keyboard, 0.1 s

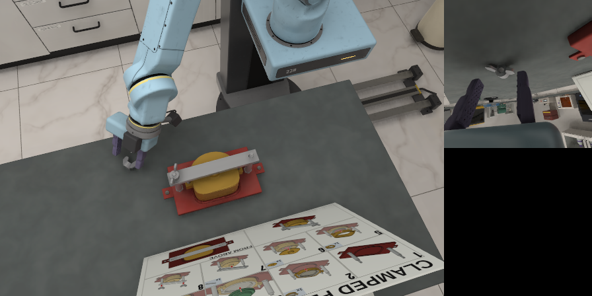R -177 677 256, -27 85 -46, 86 0 -51, 51. Camera 708, 1 92 39, 100 -1 0

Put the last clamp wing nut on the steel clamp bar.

> a1 f1 s1 e1
